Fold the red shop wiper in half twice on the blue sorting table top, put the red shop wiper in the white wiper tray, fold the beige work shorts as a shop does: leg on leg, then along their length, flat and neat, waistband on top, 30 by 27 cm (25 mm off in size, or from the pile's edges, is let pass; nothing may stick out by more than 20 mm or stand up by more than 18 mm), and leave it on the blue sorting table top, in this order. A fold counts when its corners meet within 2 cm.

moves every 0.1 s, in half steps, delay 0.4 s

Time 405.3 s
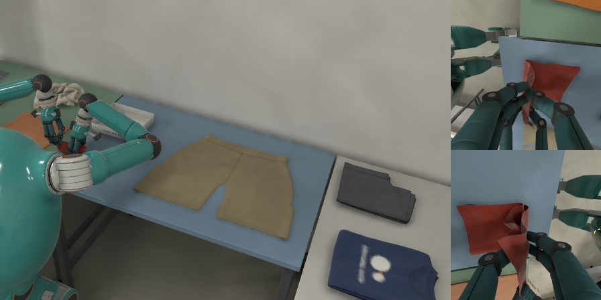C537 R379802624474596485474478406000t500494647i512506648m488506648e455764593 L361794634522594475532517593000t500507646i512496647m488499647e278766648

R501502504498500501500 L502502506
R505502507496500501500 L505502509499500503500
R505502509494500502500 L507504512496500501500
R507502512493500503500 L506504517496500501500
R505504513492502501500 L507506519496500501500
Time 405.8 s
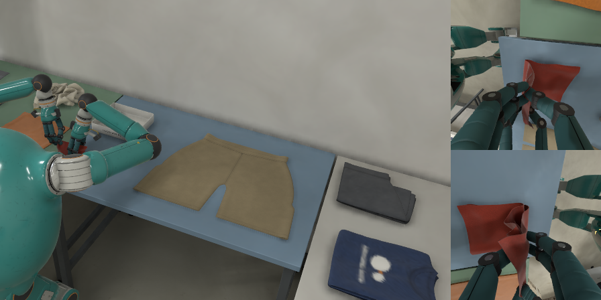C537 R379803624474596485474478406000t500494647i512506648m488506648e454764594 L361794634522594475533518593000t500507646i512496647m488499647e278766648

R506506515492502501500 L508508521494502502500
R508506516491500504500 L508510521494500502500
R507506514491500504500 L510510520496500501500
R507506514491502504500 L510510520496500501500
R507508514493502503500 L507510519494500502500
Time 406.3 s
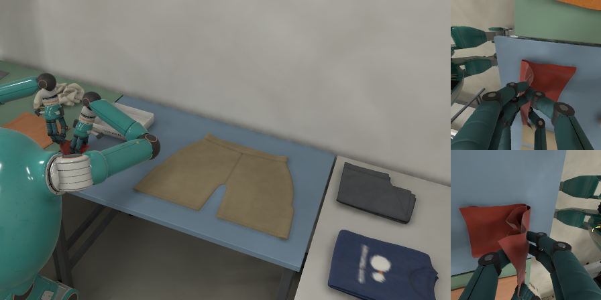C537 R380803628473594479473471408000t500494647i512506648m488506648e453764594 L363795639520593470533522592000t500507646i512496647m488499647e281767649

R507508512492502501500 L507512519494500502500
R507508512492500501500 L507512519494500502500
R507508512493500503500 L506514517496500501500
R507508512493502503500 L508514516496500501500
R506510511493502503500 L508516516494500502500
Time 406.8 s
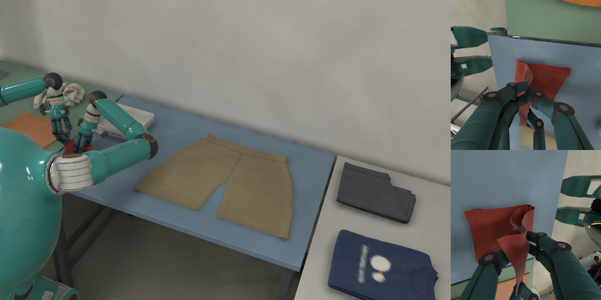C537 R382805631470591471473463411000t500494647i512506648m488506648e451765596 L365798644518592466532527591000t500507646i512496647m488499647e285768649

R504510511493500503500 L506518517
R506510511492500501500e489496506 L506518515496500501500
R505510509492502501500e491496505 L506518515494500502500
R505510507494502502500 L505516513
R504510505494500502500 L504516509497498503500
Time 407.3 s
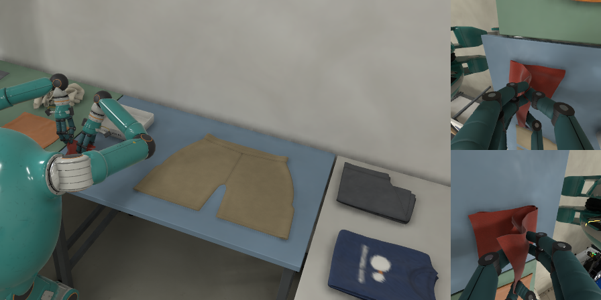C537 R384808635467587463474454415000t500494647i512506648m488506648e448767597 L367803649517591461532533589000t500507646i512496647m488499647e288769649

R502506506496500501500 L504512509
R502506506498500501500 L503510507498500501500
R503504503498500501500 L501506504
L501504502
hold
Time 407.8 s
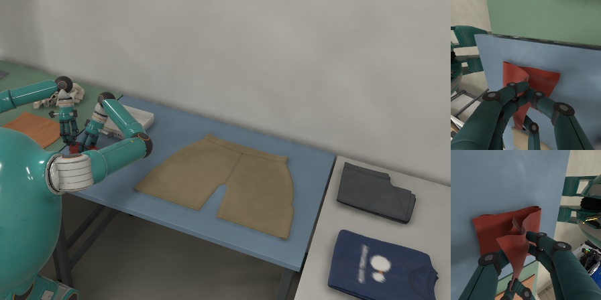C537 R385810637465584459474450418000t500494647i512506648m488505648e446767598 L368807652515589458531536588000t500507646i512496647m488499647e291770649

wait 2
R501502502 L499502503
R501502504498500501500 L501504504498500501500
R502504506496500501500 L502508506496500501500
R505506507496500501500 L502508506496500501500
R504506509496502501500 L502510506496500501500
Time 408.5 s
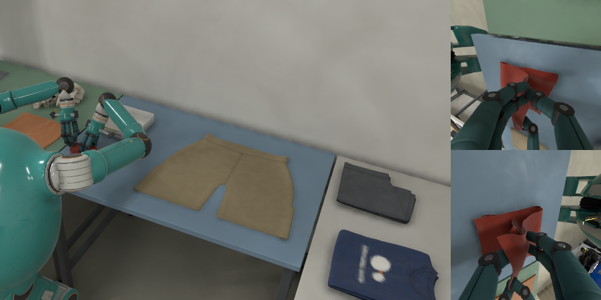C537 R385811637465584459474449418000t500494647i512506648m488505648e445767599 L368808652515589457531537588000t500507646i512496647m488499647e292771649

R504504509496502500500 L504510505496500501500
R504506509 L505512507496500501500
R503506507498500501500 L503512507496500501500
R505506507496500501500 L502510506496500501500
R505506507496500501500 L504510505
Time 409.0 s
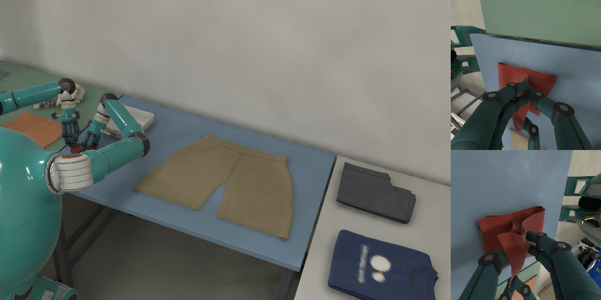C537 R386812639464582456474446420000t500494647i512506648m488505648e443767600 L369810654514588454531540586000t500507646i512496647m488499647e294771648

R502506506 L502508506498500501500
R501504504498500501500 L501506504498500501500
hold
hold
hold
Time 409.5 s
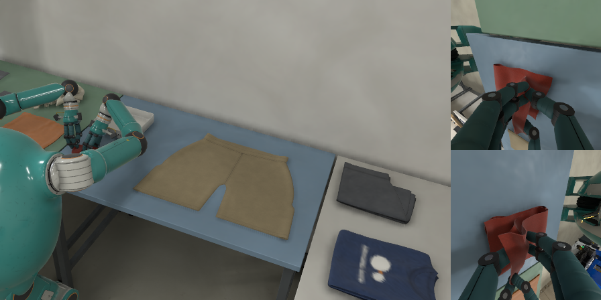C537 R387814641463580453474443422000t500494647i512506648m488505648e440768601 L370813655513586451530543585000t500507646i512496647m488499647e297772648

R499498496t500514493i500489495m500489495
R498496494500498500500t500502496i500499497m500500497
R498494494t500489499i500511499m500511499
R499494496t500485499i500514499m500515499
R499494496t500484500i500515500m500516500
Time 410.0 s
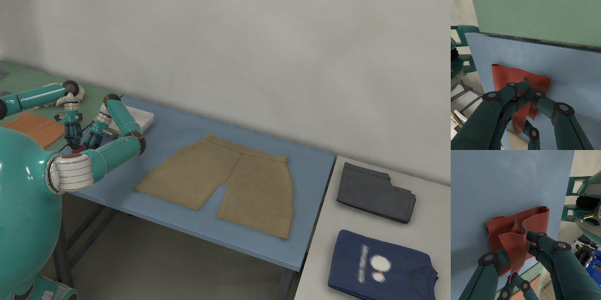C537 R387814641463580453475442422000t500494647i512506648m488505648e440768601 L370814655513586451530544585000t500507646i512496647m488499647e297772648

R498496494t500491500i500509500m500509500
R498496494t500497500i500504500
R499496496i500501500
R499496498
R499496498
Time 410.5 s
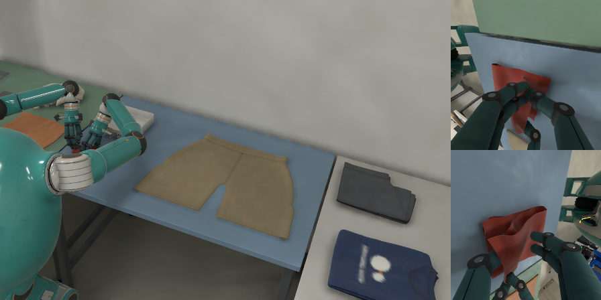C537 R386812640464580452475443422024t500479645i512519646m488519646e441767601 L370814656513586451530544585000t500507646i512496647m488499647e297772648

hold
hold
hold
hold
hold
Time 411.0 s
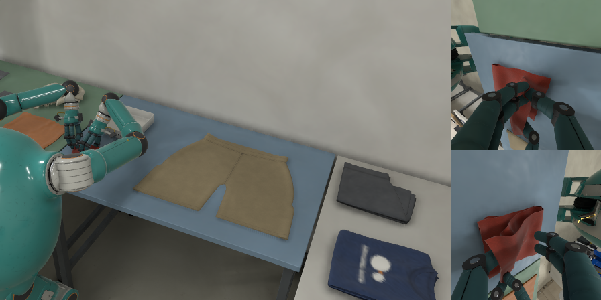C537 R386811639464580452475442422027t500478645i512521646m488521646e441767601 L370814655513586451530544585000t500507646i512496647m488499647e297772648

R503500501 L501502502498500501500
R503500503 L501502504
R505502507 L502504506
R505502507503500501500 L502504506498500501500
R507502508 L503504507
R508500510500502500500 L503504507498500501500
R506500511 L500506506
R505502509 L500506506498500501500
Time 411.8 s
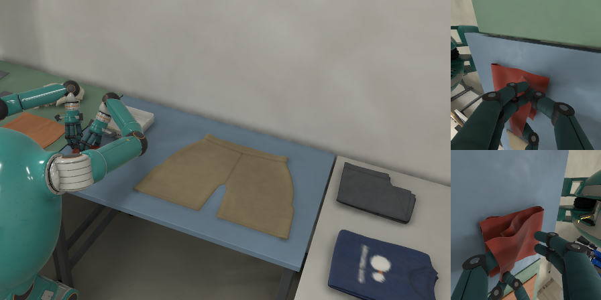C537 R387812640463580453475443422027t500478645i512521646m488521646e441767601 L370814656513586450530545584000t500507646i512496647m488499647e299772648

R505502509 L502504506
R505502509 L501502504
R503502507 L501502504
R502502506 L501504504498500501500
L501502502
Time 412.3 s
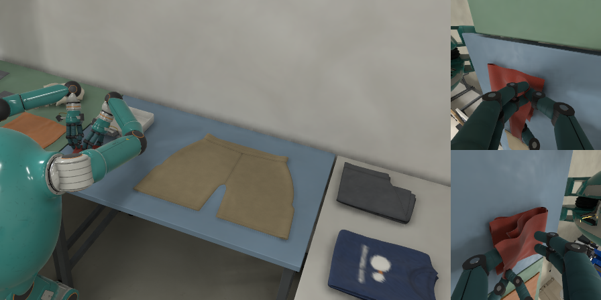C537 R389812642463580453475443422027t500478645i512521646m488521646e440766602 L371816658512585448530547583000t500507646i512496647m488499647e301772648

hold
hold
L497500499
R502500499
R505502496 L499502498501498497500
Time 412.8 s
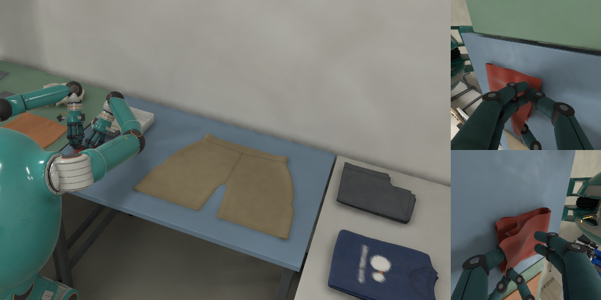C537 R389812644463580453475443422027t500478645i512521646m488521646e439766602 L371816659512584447530548583000t500507646i512496647m488499647e302772648

R507504495500498500500 L499502496
R506504498 L499502496
R506502498
R507502497 L499502498
R507502497 L500502496
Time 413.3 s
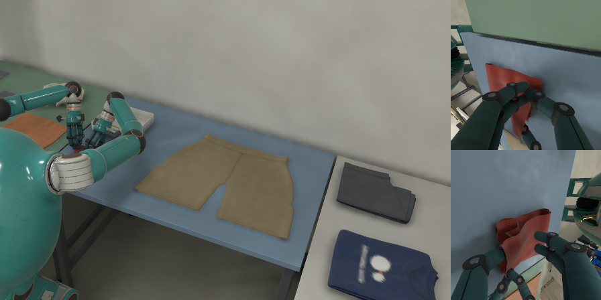C537 R390813643463580453475443422027t500478645i512521646m488521646e440766602 L371817658513584448530547583000t500507646i512496647m488499647e300773648

R506502498e508492499 L499502496
R504500499e508488499 L499502498
hold
hold
R500500500
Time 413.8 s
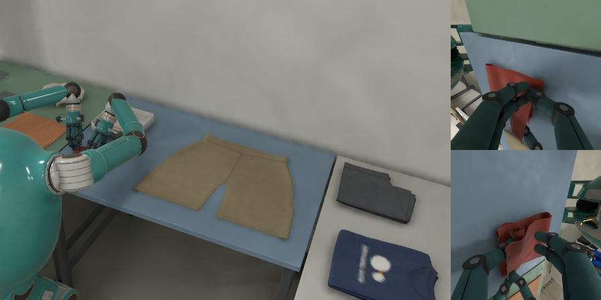C537 R392813643463580453476443422027t500478645i512521646m488521646e441766601 L370817657513584448530547583000t500507646i512496647m488499647e300773648

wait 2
R498500501
R496498501
R495498504
R493498505
R491498505
R494498507498502501500
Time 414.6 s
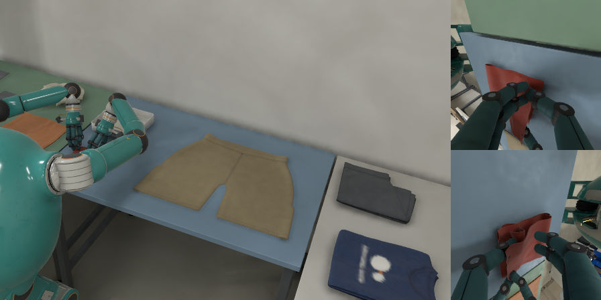C537 R392813643463580453476443422027t500478645i512521646m488521646e441765601 L370817657513584448530547583000t500507646i512496647m488499647e300773648

R494498507
R493500505500500500500
R493500505
hold
R499500503
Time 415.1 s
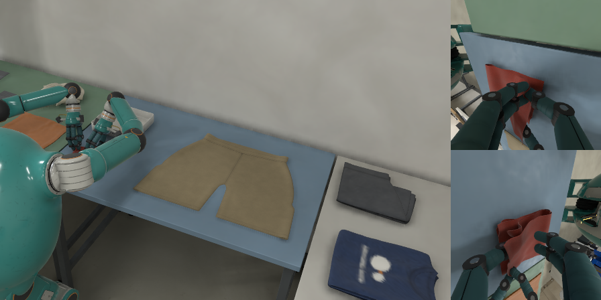C537 R390813644463580453475442422027t500478645i512521646m488521646e439765603 L370817657513584448530547583000t500507646i512496647m488499647e300773648

hold
R500500500
hold
hold
hold
